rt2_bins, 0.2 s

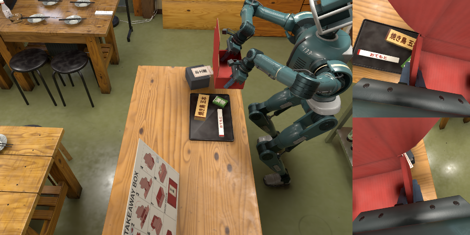R 492 -86 991, 49 -1 -87, -2 -100 0, 9. L 493 134 993, 50 -1 -87, -2 -100 0, 9. Base. Camera 726 1144 1940, 1 -64 -77, -100 -2 0

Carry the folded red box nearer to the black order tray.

0 128 128 128 128 128 128 241 128 128 128 128 128 128 242 129 152 128
